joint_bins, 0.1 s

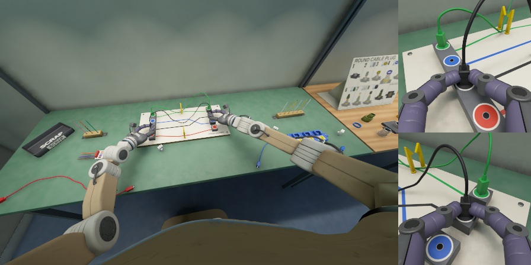R joints 43 24 -57 53 -4 4 137, 650 -185 832, 82 46 -34, 49 -87 0, 6, tips 0 -11 146, 0 12 145. L joints 19 -8 17 70 -34 -23 76, 602 163 833, 85 -41 -34, -43 -90 0, 6, tips 0 12 145, 0 -11 146. Torso joints 506. Base. Camera 97 -14 1369, 61 -11 -78, -17 -99 0

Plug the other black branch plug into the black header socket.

128 127 128 125 128 130 128 0 128 128 128 128 128 128 128 128 128 127 128 129 128 0 128 128 128 128 128 128 128 128 128 128
